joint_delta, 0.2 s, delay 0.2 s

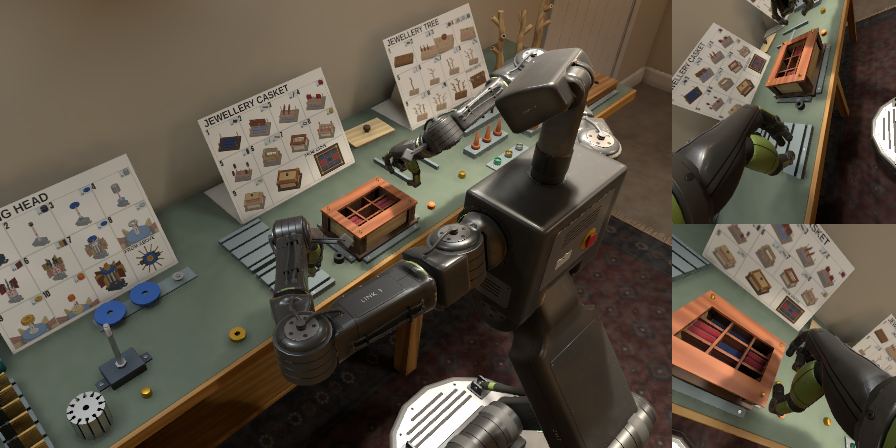R joints 98 35 -105 125 50 -80 97, 448 -89 136, 4 -1 -100, 100 -1 4, 31, tips 16 15 109, 16 79 112, 6 44 74, -10 40 66, -21 39 60. L joints 75 87 -83 126 95 -48 -15, 371 278 124, -1 -1 -100, -64 77 0, 13, tips 15 -33 124, 23 -61 125, 6 -61 126, -9 -40 66, -21 -39 59. Torso joints 395. Base. Camera -391 886 1125, 56 -50 -67, -67 -74 -1

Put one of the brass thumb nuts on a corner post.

R471619465470461608399493t500506497i500496496m500499500r499500500l499500500 L500500500498502499497500t500501500i501499501m500500500r500500500l500500500 B500500500
